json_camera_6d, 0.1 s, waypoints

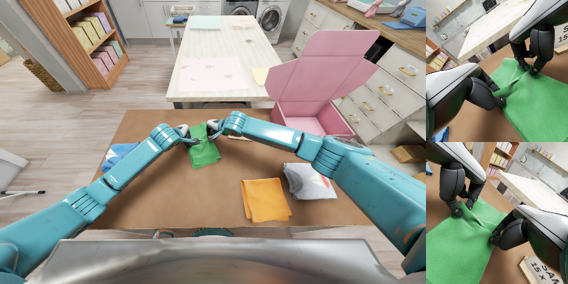R -14 -17 669, -19 61 77, -39 -77 51, 0, tips 16 38 123, 16 54 124, 7 45 63. L -106 1 654, 19 53 83, 11 82 -55, 0, tips 14 -32 124, 17 -47 124, 7 -45 63. Base. Head 0 54. Camera 1365, 0 -58 -81
{"right": {"position": [-0.014, -0.017, 0.669], "rotation": [-0.901, 0.201, -0.385, -0.389, -0.767, 0.510], "gripper": 0.000, "thumb": [0.016, 0.038, 0.123], "index": [0.016, 0.054, 0.124], "middle": [0.007, 0.045, 0.063]}, "left": {"position": [-0.106, 0.001, 0.654], "rotation": [0.974, -0.201, -0.100, 0.113, 0.824, -0.555], "gripper": 0.000, "thumb": [0.014, -0.032, 0.124], "index": [0.017, -0.047, 0.124], "middle": [0.007, -0.045, 0.063]}, "base": [0.000, 0.000, 0.000], "head": [-0.001, 0.949]}

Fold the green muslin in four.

{"right": {"position": [-0.014, -0.023, 0.660], "rotation": [-0.906, 0.192, -0.378, -0.378, -0.767, 0.518], "gripper": 0.001, "thumb": [0.016, 0.051, 0.119], "index": [0.019, 0.042, 0.119], "middle": [0.007, 0.045, 0.063]}, "left": {"position": [-0.107, -0.005, 0.646], "rotation": [0.973, -0.209, -0.095, 0.122, 0.821, -0.558], "gripper": 0.000, "thumb": [0.017, -0.049, 0.118], "index": [0.020, -0.030, 0.116], "middle": [0.007, -0.045, 0.063]}, "base": [0.000, -0.001, 0.000], "head": [-0.005, 0.947]}
